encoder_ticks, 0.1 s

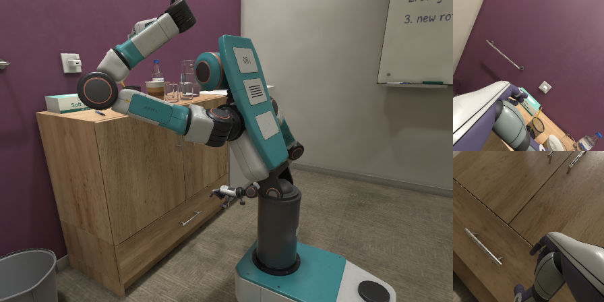R joints 8 49 -40 90 63 39 -25, 462 -256 243, 64 18 -75, 72 20 66, 38, tips 15 9 116, 15 88 117, 6 36 86, -9 31 78, -18 32 70. L joints 143 48 -29 129 79 -115 142, 452 157 1080, 65 -71 -27, -73 -69 4, 93, tips 15 10 122, 21 -103 119, 4 -105 123, -13 -106 119, -28 -101 98. Torso joints 8. Camera -311 903 993, 49 -81 -31, -86 -51 -1
2141,2600,1589,3076,2769,2492,1758,38,15,9,116,15,88,117,6,36,86,-9,31,78,-18,32,70,3672,2591,1720,3518,2948,736,3658,93,15,10,122,21,-103,119,4,-105,123,-13,-106,119,-28,-101,98,8

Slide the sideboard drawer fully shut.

2125,2612,1589,3095,2780,2502,1747,49,17,-1,122,16,94,121,6,37,86,-9,31,78,-18,32,71,3671,2591,1720,3519,2948,736,3658,93,15,10,122,21,-103,119,4,-105,123,-13,-106,119,-28,-101,98,8
